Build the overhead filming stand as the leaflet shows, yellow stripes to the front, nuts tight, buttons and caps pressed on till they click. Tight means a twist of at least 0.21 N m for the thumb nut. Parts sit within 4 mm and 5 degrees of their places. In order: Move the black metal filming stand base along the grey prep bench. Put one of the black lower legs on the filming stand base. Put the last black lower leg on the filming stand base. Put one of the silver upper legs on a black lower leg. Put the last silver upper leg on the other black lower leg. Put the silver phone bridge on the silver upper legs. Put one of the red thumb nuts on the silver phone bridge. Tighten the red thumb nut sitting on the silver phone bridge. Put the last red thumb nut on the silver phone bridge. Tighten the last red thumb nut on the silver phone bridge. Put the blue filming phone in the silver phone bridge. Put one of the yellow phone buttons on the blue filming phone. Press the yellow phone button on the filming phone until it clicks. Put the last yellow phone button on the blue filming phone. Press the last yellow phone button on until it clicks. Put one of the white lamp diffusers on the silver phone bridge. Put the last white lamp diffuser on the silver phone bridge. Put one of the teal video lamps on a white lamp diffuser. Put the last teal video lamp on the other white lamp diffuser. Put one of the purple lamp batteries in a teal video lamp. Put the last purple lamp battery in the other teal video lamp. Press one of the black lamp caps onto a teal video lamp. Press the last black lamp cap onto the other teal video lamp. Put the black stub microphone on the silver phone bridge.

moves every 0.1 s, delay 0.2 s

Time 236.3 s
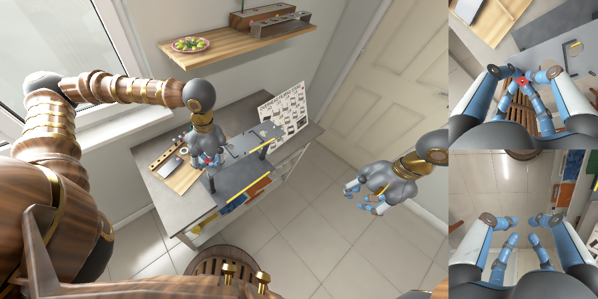C552 R622639306500600500518500598038t500471679i528500679m500529678r472500679e673576215 L486627336500600500555500584019t500519676i521506676m506481676r483495675e383563348

L498496498499454500500t500478485i464493474m494531478r524508483e502493500
L499497498499454500500t500486492i477495487m495519489r514504492e500493500
L498497499500453500500t500498499i496497499m496503499r500503500
L498497499500453500500t500501500i505497502m496498501r498504501
L499498500500453500500t500502500i507496502m496497501r497504501e499492500
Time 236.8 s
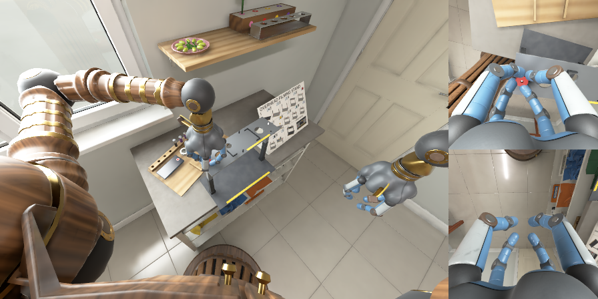C552 R622639306500600500518500598038t500471679i528500679m500529678r472500679e673576215 L486627336501600500482500598016t500519676i517512674m513483674r486487673e382560348

L499499500500458500500t500501499i507496502m496496501r497505500
L499500499500470500500t500502499m498497500r497504500
L499501499499482499500m499497500r497505500
Lr498505500
L498500499500499500500r498504501
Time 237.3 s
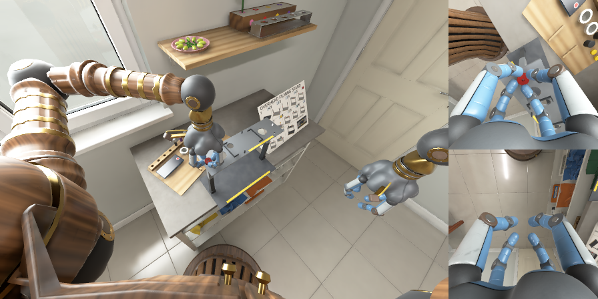C552 R622638306500600500518500598038t500471679i528500679m500529678r472500679e673576216 L486626336500600501416500555024t500523676i524509676m510479675r482490673e382556348

Lt500504503i503491503m491494504r489510506
L499500499500500500500t500506503i500491502m490500504r490508505
Li499493502m492504503
Lt500502501i496498501m497503501
Li496500500m500505500
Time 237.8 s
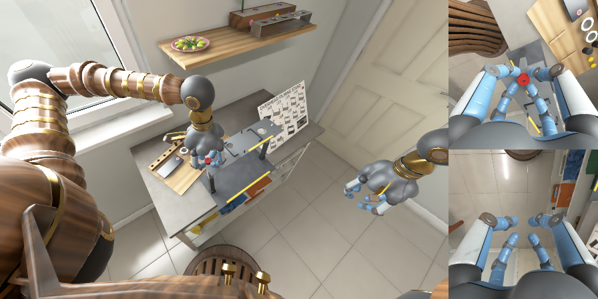C552 R622638306500600500518500598038t500471679i528500679m500529678r472500679e673576216 L486626336500600500414500552034t500528678i526501678m501475679r472500678e382556348

Lm500501500
Lt500490495i487500493m500514493r513500494
Lt500479489i473500483m500528482r529500485
Lt500472483i462500471m500539470r539500474
Lt500476486i467499475m500534475r532500479
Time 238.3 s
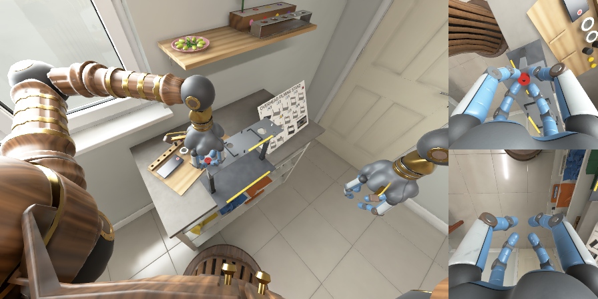C552 R622638306500600500518500598038t500471679i528500679m500529678r472500679e673576216 L486626336500600500415500552027t500527678i520500678m500481678r473500678e382556348

Lt500482490i474499483m500526482r523500486
Lt500484491i477499485m500524484r521500488
hold
hold
L499500499
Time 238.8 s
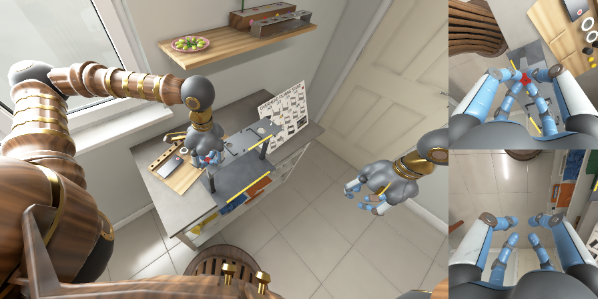C552 R622638306500600500518500598038t500471679i528500679m500529678r472500679e673576216 L486626336501600500415500552020t500524677i517500676m500485676r478500675e382556348

L499503499
L499506499500502500500
L499506499500509500500t500481489i473500482m501527481r525500485
L499504500500516500500t500479487i469500478m501531478r529500481
L499503501500522500500t500476485i466500475m501534474r532499478
L499503501500526500500i467501475m502534474
L499503500500528500500i468503476m504534474r532496478
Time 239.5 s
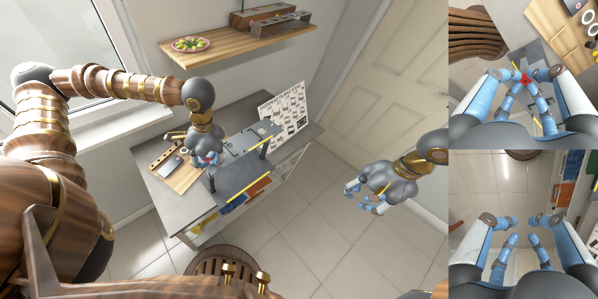C552 R622638306500600500518500598038t500471679i528500679m500529678r472500679e673576216 L486626337500600500424500565019t500523676i517499676m498485676r478502675e382558348

L499503499500529500500i469505477m507534475r533493478
L500503499500529500500i470508478m509534475r533490478
L500503500500529500500i471510478m512534474r533488477
L500503500500530500500i470514478r531487479
L499502499500529500500t500476484i468516476m513532475r528486480
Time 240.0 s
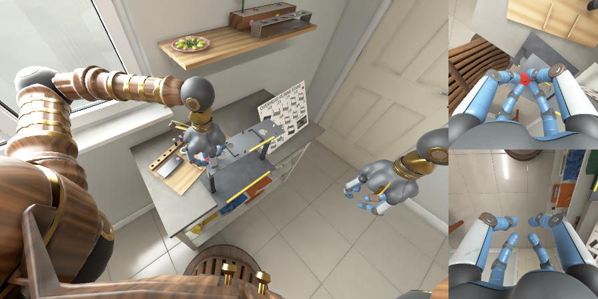C552 R622638306500600500518500598038t500471679i528500679m500529678r472500679e674576216 L486627337501600500466500594018t500523677i516492675m493485675r481507674e383561348

L498503498500529500500t500474483i468518476m514530477r524492483
L499503499500529500500
L499503499500529500500i469522477m516529478r523490484
L498503499500526500500t499474483i468523476m514523483r523497483
L498503499499519500500i472524479m501523483r518498487
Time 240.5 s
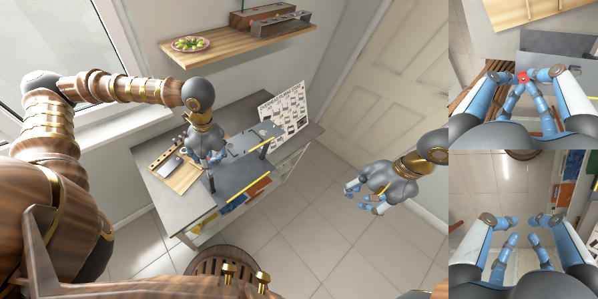C552 R622638306500600500518500598038t500471679i528500679m500529678r472500679e673576216 L486627337500600500513500599015t500524677i515489674m494490673r486503671e383563349

L498503500499513500500i474526480r517495487
L498503500499511500500i475528481m503521484r518494487
L499503500499510500500i477530481m505520485r519493486
L499503500499510501500i478531482r519492485
L499503501499513501500t500479487i477509482m505522483r517494488
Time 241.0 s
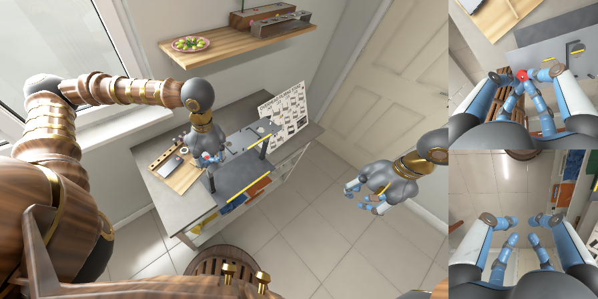C552 R622638306500600500518500598038t500471679i528500679m500529678r472500679e673576216 L486627337501600501544499590012t500525677i510488672m495493671r491503669e382565348

L499503503500520500500t500484490i479499484
L499504503499526500500
L499500500500497500500t500484489i479500484m506526480
Lt500484489r518496487
Lt500483489
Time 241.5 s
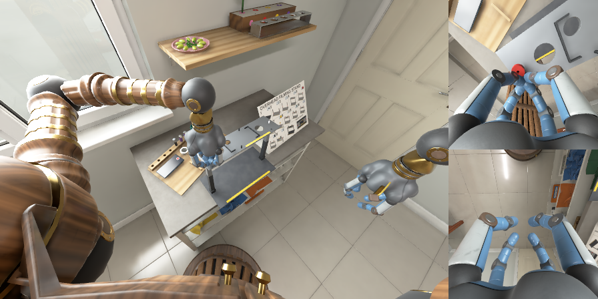C552 R622638307500600500518500598038t500471679i528500679m500529678r472500679e673576217 L486627336500600500569500572004t500515673i505499669m493492672r492504668e384566349

hold
hold
Lt500486490i482502486m507524481r515497489
Lt500507506i516502510m508487507r487497510
Lr486498510
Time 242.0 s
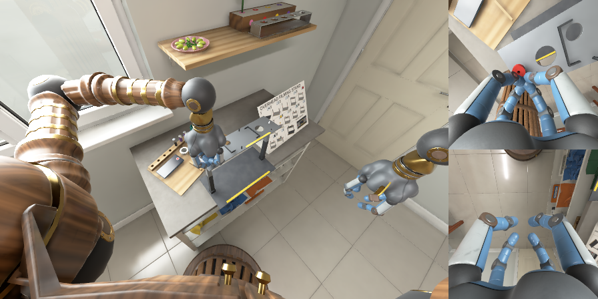C552 R622638306500600500518500598038t500471679i528500679m500529678r472500679e673576216 L486627336500600500560500580004t500515673i505499669m493492672r492505668e383566349

Li516503509m508488505r488498509
L498501500t500503501i513503507m504496501r494499502
Lt500500499i511503506m503500500r500499500
Lm501502499
Li511503507r501499500
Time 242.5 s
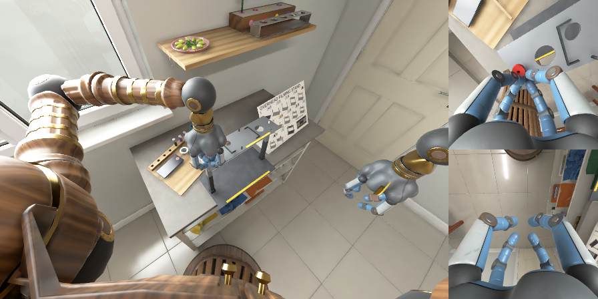C552 R621638306500600500519500598038t500471679i528500679m500529678r472500679e673576217 L487626335500600500560500580020t500521678i505497670m501481677r480502677e383566350

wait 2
Lm501502500r500499500
Lt500502501i516503509m501498501r497499501
Lt500508501i523503509m501491501r491499501
Lt500512502i529502510m501485502r487499502
Lt500511501i531503510m501485502r487500502
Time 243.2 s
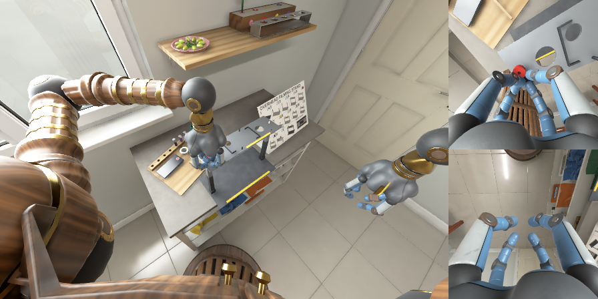C552 R621638306500600500518500598038t500471679i528500679m500529678r472500679e673576217 L486626335500600500560500580022t500522678i504497669m501481677r480501677e383566349

L496501502t500509502i534504512m500487502r488500503
Lt500507501i538505513m500495500r489500503
Li541506514m500499500r489499503
Li544507515m499501500r489499504
L494501506500494501500i536507513r492500503
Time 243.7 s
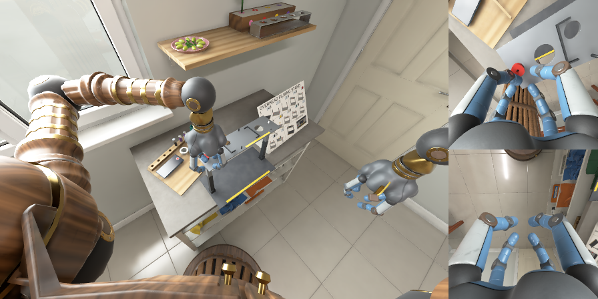C552 R621638307500600500518500598038t500471679i528500679m500529678r472500679e673576217 L487626335501600500560500580049t500534679i513496669m501466679r471500677e383566350

L494501507500486500500t500495498i513504506m499505498r504500499
L495501506500472500500t500490496i501503502m499511495r515500494
L495501503500459500500t500487495i494503499m499516492r521500491e498494499
L496501502501454500500i494504499m500513494
L496501502501453501500t500494498i494502499m500508496r521508491
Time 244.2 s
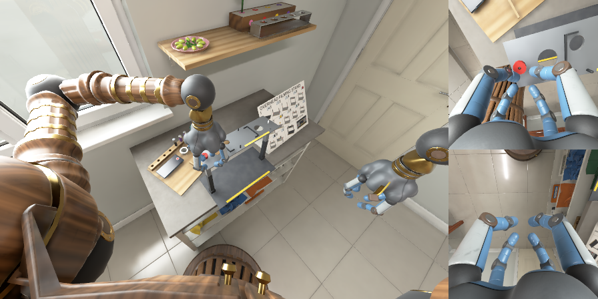C552 R621638306500600500518500598038t500471679i528500679m500529678r472500679e673575217 L486625336501600499533500595037t500529676i519497672m500473676r465495679e383565349

L495501503500452501500t500490495i487500493m500512494r528513486
L494502502500451501500i490500494e500493500
L492502501500451501500t500492497i495500497m500507498r517515493e500492499
L493501501501452501500t500512508i521499511m501482510r488512508e501492500
L495502501501463501500r484514510e501495501
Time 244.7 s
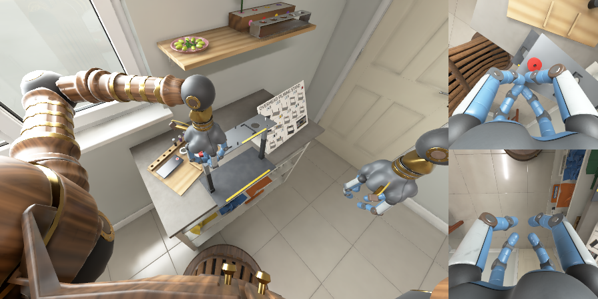C552 R621639306500600500518500598038t500471679i528500679m500529678r472500679e673576216 L486626336501600500441501580008t500516671i508501668m499489669r483485671e382563348

L496502502500477501500t500510506i513499509m500486509r486519510e501497500
L497504504500488501500t500505506i502500504m499497505r499509504
Lm499504503r503503501
Lt500506506i498501501m499501502r506500500
Lt500507505i497501500m499503501r506500499
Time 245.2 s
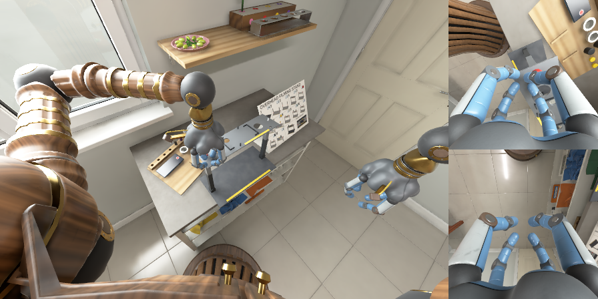C552 R621637307500600500519500598038t500471679i528500679m500529678r472500679e673575218 L486624336500600499414501552017t500514673i523499678m501477677r474500680e382559349

Lt500502502i488501494m499510495r515500493
Lt500494497i476500485m499523486r526500484
L498502505t500493496i475500484m500524484r526500483
Lt500497498i485500491m500513492r515500491
Lt500500501i489500494m500508495r510500494
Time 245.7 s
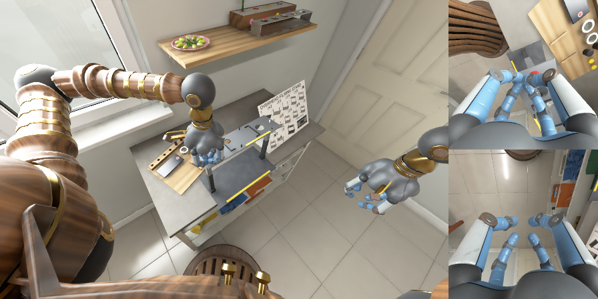C552 R622637307500600500518500598038t500471679i528500679m500529678r472500679e674575217 L486625337500600499414500551000t500507671i512499674m500490673r488500674e383559349

Lt500502502i492500496m500505497r507500496
Lt500503502i494500497m501504498r505500497
Lt500515508i508500505m501491506r492500505
Lt500518509
L498503501t500520509
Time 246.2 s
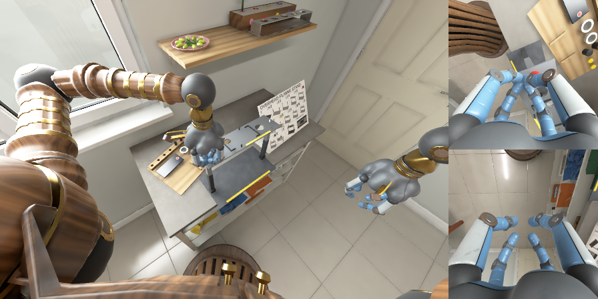C552 R622637306500600500518500598038t500471679i528500679m500529678r472500679e673575217 L486625337499600500414500551000t500507672i513499675m500489674r487499675e383558349

L498506502t500520509i503500501
L497506503501506500500t500522510m500497501r499500500
L496504505501513500500t500524512i503501502m499496502
L495504506500520500500t500526513
L496504506500525500500t500528513i503502501m502496502
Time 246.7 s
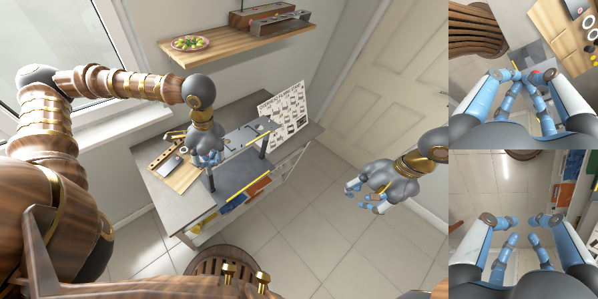C552 R621637307500600500519500598038t500471679i528500679m500529678r472500679e673575218 L486624336500600500418500557007t500510673i518499678m499483678r480499679e383559350

L497505506500528500500t500529513i502502501r501501500
L498505506501529500500t500530513i500501500
L499504506501528499500t500532513i499499500m502495503
L501504507500528499500t500533512m502496502
L501504508500529500500t500533512m502496502
